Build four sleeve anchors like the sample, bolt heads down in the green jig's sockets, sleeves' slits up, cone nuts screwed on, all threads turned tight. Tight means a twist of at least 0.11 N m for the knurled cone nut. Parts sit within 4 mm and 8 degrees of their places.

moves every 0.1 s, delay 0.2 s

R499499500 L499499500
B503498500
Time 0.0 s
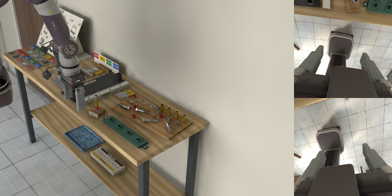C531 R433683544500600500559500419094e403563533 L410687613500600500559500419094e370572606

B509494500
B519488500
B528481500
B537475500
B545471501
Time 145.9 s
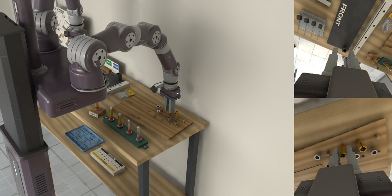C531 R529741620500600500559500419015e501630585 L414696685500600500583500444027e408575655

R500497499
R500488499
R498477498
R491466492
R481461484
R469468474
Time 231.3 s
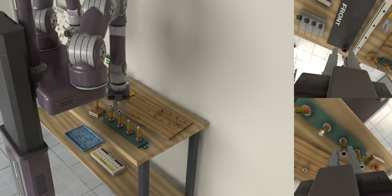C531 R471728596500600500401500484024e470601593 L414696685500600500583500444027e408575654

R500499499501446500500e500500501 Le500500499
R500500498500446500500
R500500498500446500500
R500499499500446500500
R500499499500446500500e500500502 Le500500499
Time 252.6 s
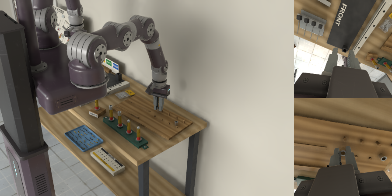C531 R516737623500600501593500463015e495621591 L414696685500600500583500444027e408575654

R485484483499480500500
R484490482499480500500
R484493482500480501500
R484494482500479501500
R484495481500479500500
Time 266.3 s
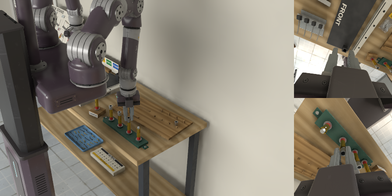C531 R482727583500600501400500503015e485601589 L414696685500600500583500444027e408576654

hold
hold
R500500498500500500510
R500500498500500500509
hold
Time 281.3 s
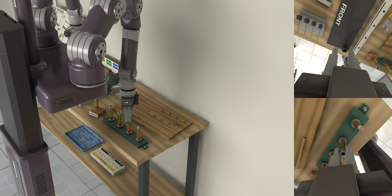C531 R482728583500600501472501404015e484601587 L414696685500600500583500444027e408576654

R500499499500554500500
R500499498500554500500
R500499499500554500500
R500500499499554499500
R500500499499543499500
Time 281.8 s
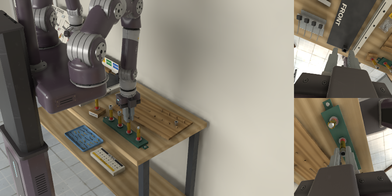C531 R482728583499600501402500479015e485601587 L414696685500600500583500444027e408576654

R500499499500522500500
hold
hold
hold
hold
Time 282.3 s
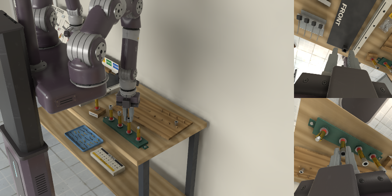C531 R482728583499600501402499518015e484601587 L414696685500600500583500444027e408576654

hold
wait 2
R500499499500500499510
R500499499500500499509
hold
hold
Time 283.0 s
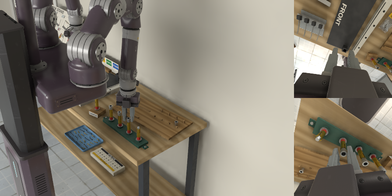C531 R482728583500600500402500517024e484601588 L414696685500600500583500444027e408576654

R500499499500488500500
R500499499500468500500
R500500499501452500500
R500500499501447500500
R500499499500446500500
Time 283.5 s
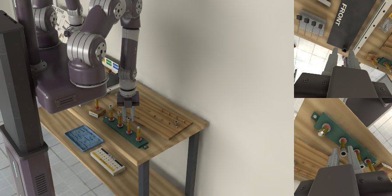C531 R482728583500600501402500478024e484601588 L414696685500600500583500444027e408576654

R500499499500446500500
R499499499500445500500
R500499499500445500500
R500500499500446500500
R500500498501446500500
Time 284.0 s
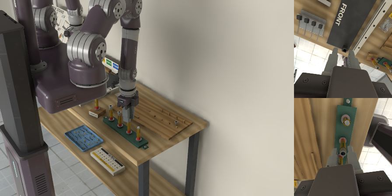C531 R482728583500600500465500406024e484601587 L414696685500600500583500444027e408576654

R499499498501446500500
R500499499500446500500
R500500499500446500500
R500500499500446500500
R500499499500446500500
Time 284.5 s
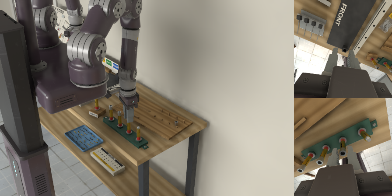C531 R482728583500600501566501424024e484601587 L414696685500600500583500444027e408576654

R500499499500446499500
R500499499501446499500
R499499499501446500500
R499499498500446500500
R500500498500446500500
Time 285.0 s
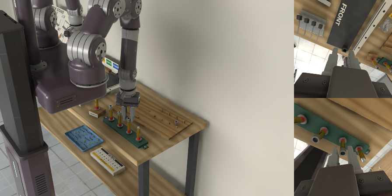C531 R482728583500600501600500503024e483601586 L414696685500600500583500444027e408576654

R500500499500446500500
R500499499500446499500
R500499499501446499500
R500499499501446500500
R500499499500445500500
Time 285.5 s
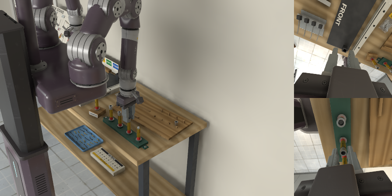C531 R482728583500600501545499589024e483601586 L414696685500600500583500444027e408576654

R500499499500446500500
R500500499500446500500
R500500499501446499500
R499499499501457499500
R499499498500478500500
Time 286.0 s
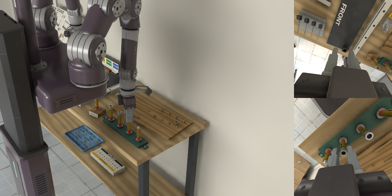C531 R482728583500600501459499591024e483601585 L414696685500600500583500444027e408576654

hold
R501500499
hold
R500499499500500500476
hold
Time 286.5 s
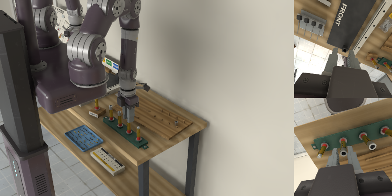C531 R482728583500600500442500582024e483601585 L414696685500600500583500444027e408576654

hold
hold
R500500499501513500500
R500500499501534500500
R500499499500550500500
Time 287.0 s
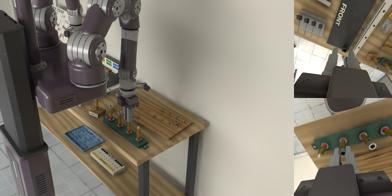C531 R482728583500600501453499589015e483601585 L414696685500600500583500444027e408576654

R500499499500555500500
R500500499500556500500
R500500499500556500500
R500499499500556500500
R500499499500556500500
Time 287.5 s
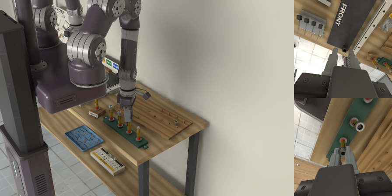C531 R482728583500600501549500587015e483601585 L414696685500600500583500444027e408576654

R500500499500556500500
R500500499500556500500
R500499499500556500500
R500499499500557500500
R500500499500556500500
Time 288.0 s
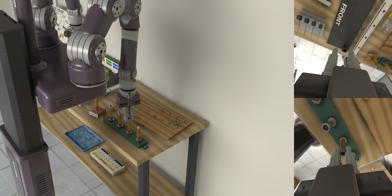C531 R482728583500600501599500515015e483601585 L414696685500600500583500444027e408576654

R500500499500556500500
R500499499500556500500
R500499498500556500500
R500499498500556500500
R500500498500556500500
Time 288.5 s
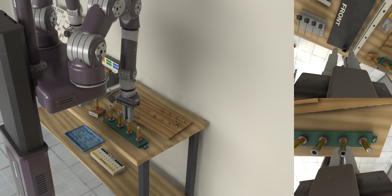C531 R482728583500600501557501418015e483601586 L414696685500600500583500444027e408576654

R500500499499548500500
R500499499499534500500
R500499498500524500500
R500499498500520500500
R500499498500520500500
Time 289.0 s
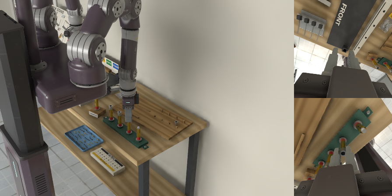C531 R482728583500600501492501400015e483601586 L414696685500600500583500444027e408576654

R500499498500519500500
R500499498500519500500
R500500499499519500500
R500500499499519500500
R499499499500519499500
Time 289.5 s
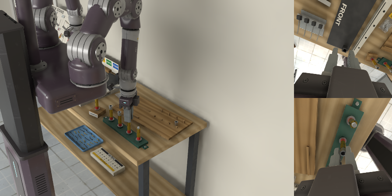C531 R482728583499600501461500408015e484601586 L414696685500600500583500444027e408576654

R500499498500520499500
R500499499500520500500
R500499499500519501500
R500500499500519500500
R500500498500519500500
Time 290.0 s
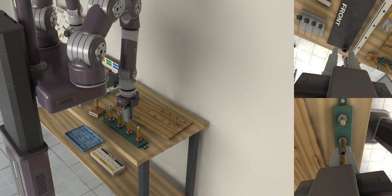C531 R482728583500600500431500427015e483601586 L414696685500600500583500444027e408576654

R500500499500520500500
R500500499500517500500
R500499499500493500500
hold
hold
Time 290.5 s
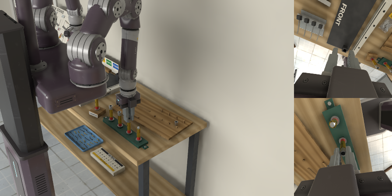C531 R482728583500600500418500443015e483601586 L414696685500600500583500444027e408576654

hold
hold
R500499499500500500512
hold
hold
hold
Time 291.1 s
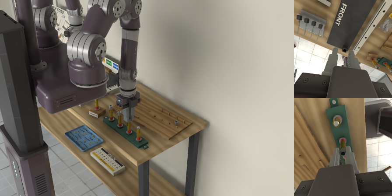C531 R482728583500600500421500438027e483601586 L414696685500600500583500444027e408576654

R500500499501490500500
R500500499501472500500
R500499498500458500500
R499499498500454500500
R499499499501454500500
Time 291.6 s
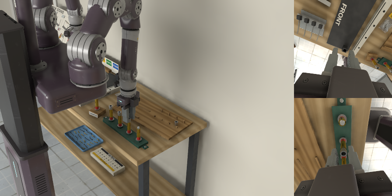C531 R482728583500600500447500415027e483601586 L414696685500600500583500444027e408576654

R500499499501454500500
R501494499500463500500
R500485499500481499500
R508481501500492499500
R522483506500493500500
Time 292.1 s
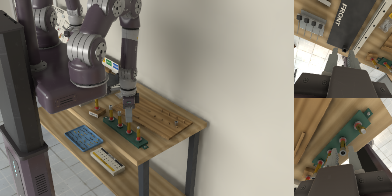C531 R482726583500600501511501401027e483599584 L414696685500600500583500444027e408576654

R532491509500488500500
R534500510500484500500
R532506510500482500500
R530508510500481500500
R530508510500481500500e517512496
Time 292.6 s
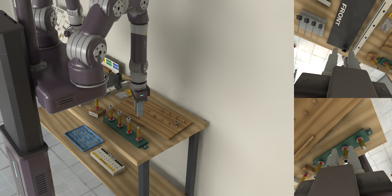C531 R498723588500600500537500407027e492596581 L414696685500600500583500444027e408576654

R531508510500481500500e516514494 Le500499501
R531508510501481500500e514514493
R531508509501481500500
R530509508500481500500
R531507509500481499500
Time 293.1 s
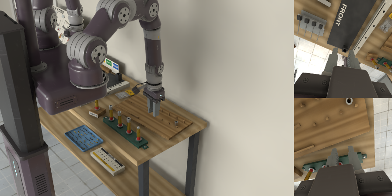C531 R512728593499600500563501423027e500603578 L414696685500600500583500444027e408576653

R531509509500481499500
R531509509500481499500
R531511509500482499500
R530514509501483499500
R525517507501487500500
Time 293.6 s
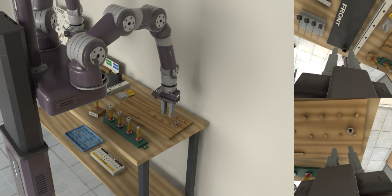C531 R529733598500600500586500449027e507613577 L414696685500600500583500444027e407576653

R515519504
R506515501500498499500
R501507499
hold
hold
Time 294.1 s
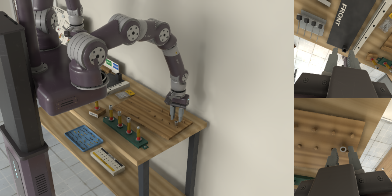C531 R536740600500600500592500460027e509624576 L414696685500600500583500444027e407576653

hold
R500505499
R500510499
R500510499
R500507499
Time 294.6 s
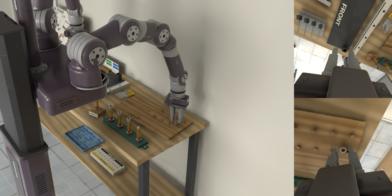C531 R536743600500600500591500460027e509626576 L414696685500600500583500444027e407576653

R500504499
hold
hold
hold
R500499499500500500473
hold
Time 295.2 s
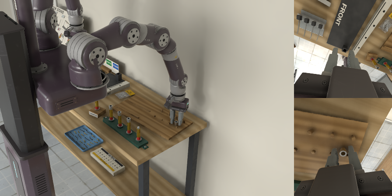C531 R536745600500600500591500460027e509628576 L414696685500600500583500444027e407576653

hold
hold
R499493499
R499484499
R496475497500497500500
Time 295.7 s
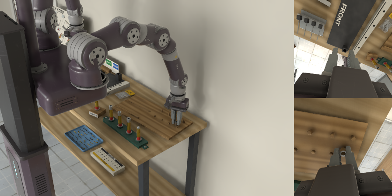C531 R537743601500600500591500459016e509627576 L414696685500600500583500444027e407576653

R491469493500492500500
R485471489500486501500
R480479487500483501500
R478487485500481501500
R478492485500481500500
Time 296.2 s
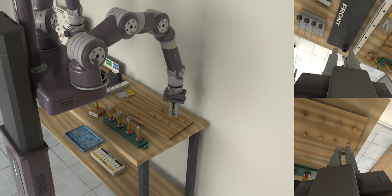C531 R531731597500600501597500476016e508611575 L414696685500600500583500444027e407576653

R477494485500481500500
R476494484499481501500
R477494484499481501500
R477495484500481500500
R477495484500481500500
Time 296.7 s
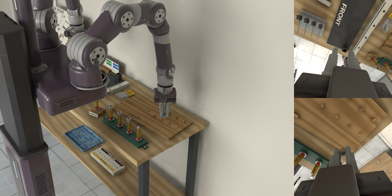C531 R518727589500600500599500514016e504604575 L414696685500600500583500444027e408576653

R477494484500481500500
R477494485500481501500
R477495485500481500500
R477495485500481500500
R477495485500481500500e494493503 Le500500499
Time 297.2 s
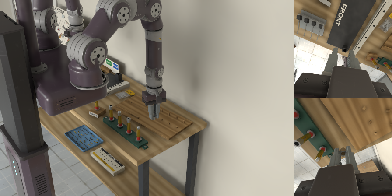C531 R506725582501600501588499547016e500599575 L414696685500600500583500444027e408576653

R476495484500481500500
R475495482500482501500
R476496483500486501500
R478498485500492500500
R485500489500497500500
